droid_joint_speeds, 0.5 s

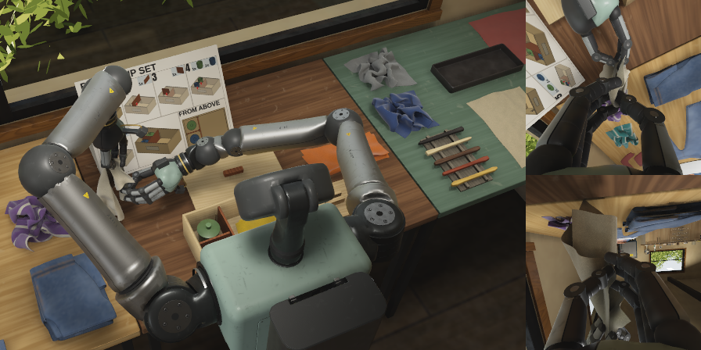R joints 83 23 -103 92 -6 19 -14, 540 191 141, -2 95 -30, -100 -2 1, 0, tips 0 -8 146, 23 -3 145, 0 8 149, -23 -3 145. L joints 137 27 -128 91 -75 40 114, 563 214 262, 1 -1 -100, -85 52 -1, 0, tips 0 9 145, 23 2 145, 0 -8 148, -23 3 145. Torso joints 612. Base. Camera -525 382 1554, 55 -30 -78, -42 -91 5

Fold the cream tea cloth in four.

[0.16, 0.13, -0.03, 0.12, -0.11, 0.03, 0.07, 1.00, 0.000, 0.000, 0.000, 0.000, 0.000, 0.000, 0.000, 0.000, 0.000, 0.000, 0.000, 0.000, -0.01, 0.01, 0.00, 0.01, 0.01, -0.01, 0.01, 1.00, 0.000, 0.000, 0.000, 0.000, 0.000, 0.000, 0.000, 0.000, 0.000, 0.000, 0.000, 0.000, 0.005, 0.000, 0.000, 0.000]
